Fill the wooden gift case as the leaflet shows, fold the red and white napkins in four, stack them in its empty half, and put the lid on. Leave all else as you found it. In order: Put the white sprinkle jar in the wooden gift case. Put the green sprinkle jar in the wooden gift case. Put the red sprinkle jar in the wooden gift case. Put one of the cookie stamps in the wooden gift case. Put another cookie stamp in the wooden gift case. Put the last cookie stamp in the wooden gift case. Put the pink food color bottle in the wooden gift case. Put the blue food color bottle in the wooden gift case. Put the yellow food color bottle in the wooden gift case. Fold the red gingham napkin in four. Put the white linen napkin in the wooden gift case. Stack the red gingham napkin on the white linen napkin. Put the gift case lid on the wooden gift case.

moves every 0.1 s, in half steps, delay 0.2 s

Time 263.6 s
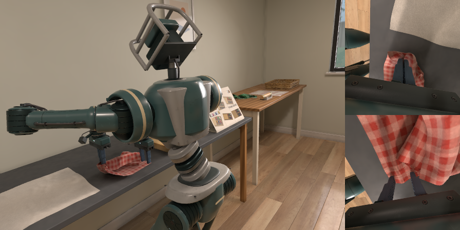C514 R455633527500600500427500568034e506567580 L413612485500600501428500569002e380539419

R498502504500500500496
hold
R498502504500502500496
hold
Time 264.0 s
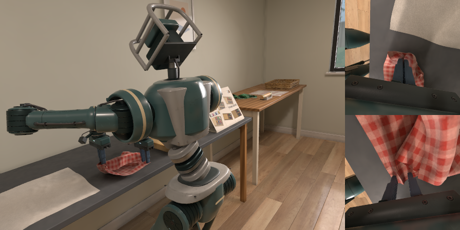C514 R455633528500600500427500568025e506567580 L413611485500600501428500569002e380539419

R497502503500500500495
hold
R497502503500500500496
hold
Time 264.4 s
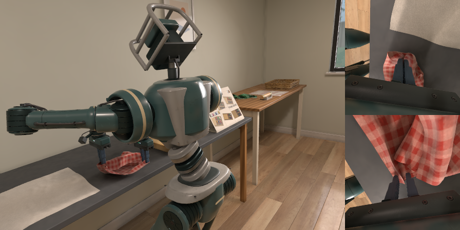C514 R454633528500600500427500569017e506567580 L413611485500600501428500569002e380539419

R500502503500500500497
R498502504
R498502504500500500497
hold
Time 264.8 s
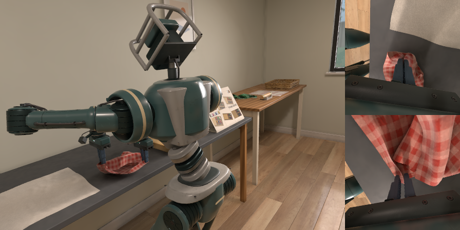C514 R454633528500600500427500569009e506566580 L413611485500600501428500569002e380539419

R497502503500500500495
hold
R497502503
hold
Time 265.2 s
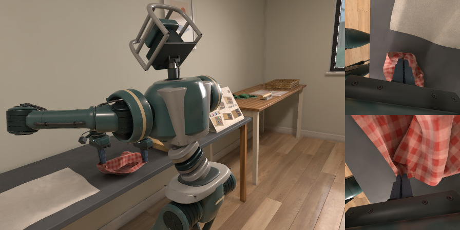C514 R453633529500600500427500569002e506566580 L413611485500600501428500569002e380539419

hold
hold
R501490507 L497494503500490500500
R501474513501500501500 L493486507501480501500
R501458518 L491478511501472501500
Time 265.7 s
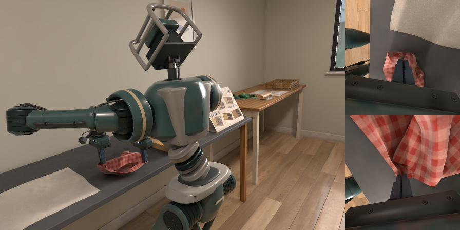C514 R453633529500600500427500568002e507566581 L413611485500600501427500569002e380539419

R501450518501500501500 L491474511501468501500e500482500
R502448520503502500500 L490474510501466501500
R502446520503502500500 L488474511503464503500
R502446523501500501500 L490474512503464500500
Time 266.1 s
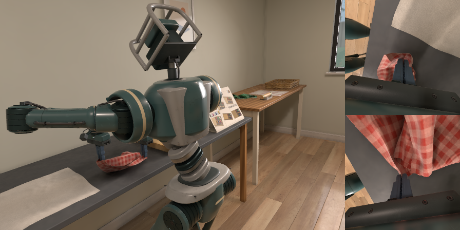C514 R454624533499600501427498569002e509561583 L411607488499600502415498552002e380536420

R501448521503500503500 L488472514503464500500
R501448521 L487472512501464501500
R499446523501500501500 L487474512503464503500
R497450523501500501500 L488474514503466503500
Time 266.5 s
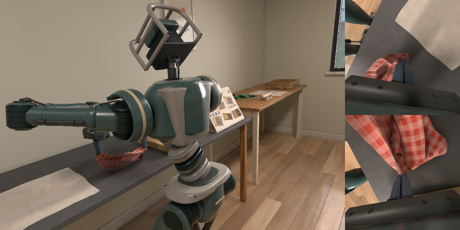C514 R454613537497600503428496569002e512554585 L408601490498600503404497527002e380534420

R495454524503500503500 L487472515503466500500
R491458525503500503500e510470505 L483472516506466500500
R488460525503500503500 L481470518506464500500
R485462525506500503500 L482470519508464500500
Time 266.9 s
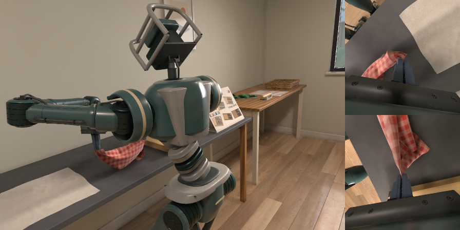C514 R453603542495600504428494569002e515548586 L406595493496600504400496502002e381532421

R485462525506500503500 L481472521508466500500
R484460526504500504500 L478470521508466500500
R484462529504502504500 L477470522506464500500
R482462531504500504500 L478470521506464500500
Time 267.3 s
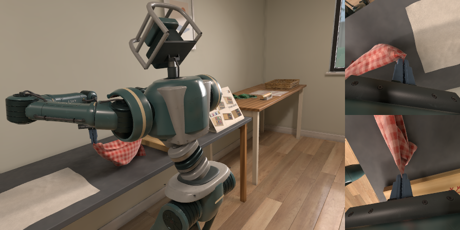C514 R450594547493600507428490568002e515544587 L402589497494599508403496477002e381529421

R482464528504500504500 L480470522508466500500e505482506
R484464526504500504500 L480470522508466500500
R484464526504500504500 L480470519506466500500
R482460528504500504500 L478470521506466500500
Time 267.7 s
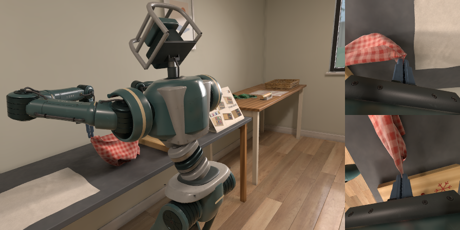C514 R446586554490599510428486568002e516541587 L396582502491599512414499449002e382526423

R482462528504500504500 L478470521508464500500
R482462528504500504500 L478470521508464500500
R482462528504500504500 L478470521507464502500
R482464528504500504500 L478470521507466502500
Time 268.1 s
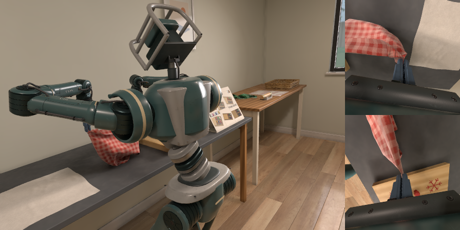C514 R443578559487598513429482568002e516537586 L392576506489598514428502431002e382524425

R482464528504500504500 L477472522508466500500
R479466528504500504500 L477474522507466499500
R478468529505500506500 L475474523507466499500
R475468535505500506500 L471472527510466499500
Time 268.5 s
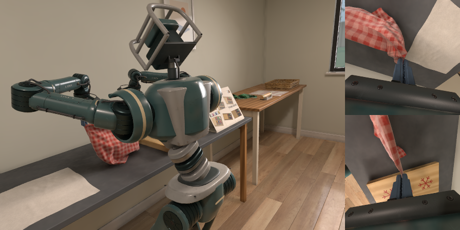C514 R439570565484598515429478567002e515534586 L388570511485597516447506415002e383521428

R472468537505500506500 L467470532513466499500e507484516
R468468539508500506500e487480493 L465470536514468500500
R465470541510500507500e487482493 L462470539516468499500
R463472543507500507500e487484493 L461472540516468499500
